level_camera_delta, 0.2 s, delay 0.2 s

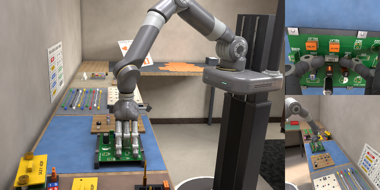R -52 490 982, 0 100 -3, 11 -3 -99, 32, tips 0 -30 158, 30 114 166, 0 26 160, -30 114 166. Base. Camera 518, 1 29 96, 100 -3 0

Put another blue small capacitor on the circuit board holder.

R500484501500501500499t500501499i500512489m500501500r500511492 B500500500
